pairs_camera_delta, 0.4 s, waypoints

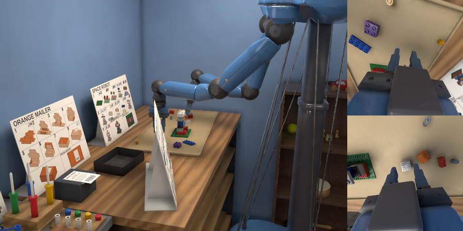R 82 -22 2289, -24 92 30, 11 -28 95, 43. L -72 74 1964, 0 96 28, -98 -6 18, 30. Base. Camera 706, 0 -96 -28

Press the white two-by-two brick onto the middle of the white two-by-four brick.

R: position x=+0 y=+14 z=+5 | L: position x=+0 y=+14 z=+4 rotation rx=-0.1 ry=+0.0 rz=-0.1 | base forward=+0 left=+0 turn_left=+0.0
